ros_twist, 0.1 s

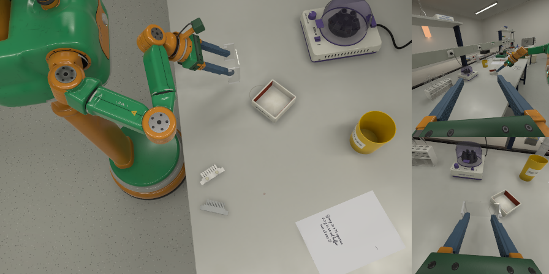R 428 -87 92, 74 2 -67, 3 -100 0, 49. L 272 348 255, 62 -78 -7, -78 -62 -4, 80. Camera 382 -607 914, -4 36 -93, 99 -12 -9

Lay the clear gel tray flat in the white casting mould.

right_twist: {linear: {x: 0.091, y: -0.013, z: 0.055}, angular: {x: -0.50, y: 0.01, z: 0.32}}
right_gripper: {position: 0.051}
left_twist: {linear: {x: 0.000, y: 0.000, z: 0.000}, angular: {x: 0.00, y: 0.00, z: 0.00}}
left_gripper: {position: 0.080}
